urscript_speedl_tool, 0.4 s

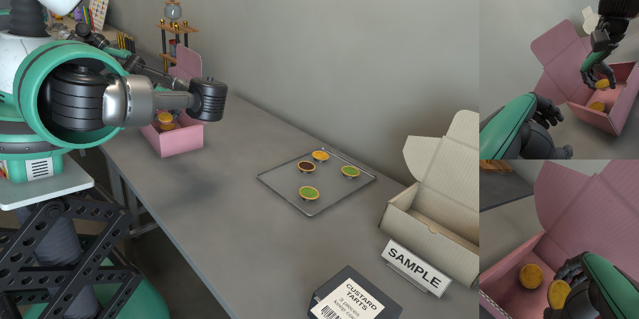R -241 505 1054, -1 100 0, 74 1 67, 44, tips 15 15 125, 21 71 125, 4 76 126, -13 73 121, -28 90 109. L -392 424 1192, 29 95 -11, -96 29 -1, 40, tips 14 -19 124, 21 -74 125, 4 -74 125, -13 -75 121, -28 -76 109. Base. Camera 594, 3 54 84, 100 -5 0

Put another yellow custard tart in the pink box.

speedl(in_tool([-0.006, 0.012, 0.125, 0.00, 0.00, 0.00]), a=5) # right
rq_move(178) # right
set_thumb([0.000, 0.000, 0.000]) # right
set_index([0.000, 0.000, 0.000]) # right
set_middle([0.000, 0.000, 0.000]) # right
set_ring([0.000, 0.000, 0.000]) # right
set_little([0.000, 0.000, 0.000]) # right
speedl(in_tool([0.000, 0.000, 0.000, 0.00, 0.00, 0.00]), a=5) # left
rq_move(149) # left
set_thumb([0.000, 0.000, 0.000]) # left
set_index([0.000, 0.000, 0.000]) # left
set_middle([0.000, 0.000, 0.000]) # left
set_ring([0.000, 0.000, 0.000]) # left
set_little([0.000, 0.000, 0.000]) # left
set_base([0.000, 0.000, 0.000])
